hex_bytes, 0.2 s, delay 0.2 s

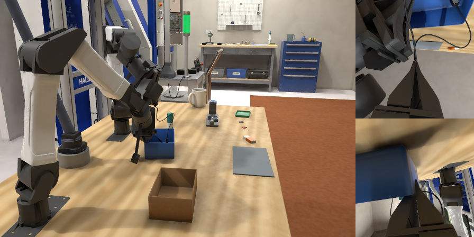R -110 371 960, 0 59 81, -100 1 -1, 3. L -79 241 972, 68 69 -26, 40 -4 92, 1. Camera 422, 0 29 96, 100 0 0

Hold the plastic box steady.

800800800800800800FEB8C88D58C279A8F077FFFF
